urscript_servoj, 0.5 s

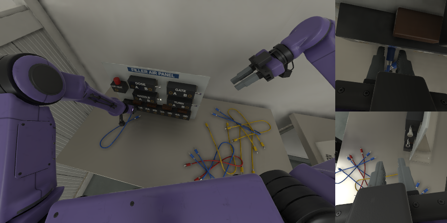R joints 141 82 60 101 101 113 80, 430 -318 383, 0 65 -76, 100 -1 -1, 25. L joints 127 -1 5 102 -40 10 19, 588 172 70, 50 -18 -85, -34 -94 -1, 25. Torso joints 824. Base. Head -7 55. Camera 122 -9 679, 57 -7 -82, -12 -99 0
servoj([2.4547, 1.4310, 1.0486, 1.7705, 1.7652, 1.9688, 1.3968]) # right
rq_move(187) # right
servoj([2.2110, -0.0167, 0.0921, 1.7853, -0.7004, 0.1670, 0.3385]) # left
rq_move(188) # left
set_torso([0.824])
set_base([0.000, 0.000, 0.0000])
set_head([-0.1177, 0.9577])

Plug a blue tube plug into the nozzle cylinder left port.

servoj([2.4563, 1.4340, 1.0494, 1.7738, 1.7636, 1.9700, 1.3981]) # right
servoj([2.3517, 0.0019, 0.0739, 1.9533, -0.7121, 0.2161, 0.3163]) # left
set_base([0.000, 0.000, 0.0003])
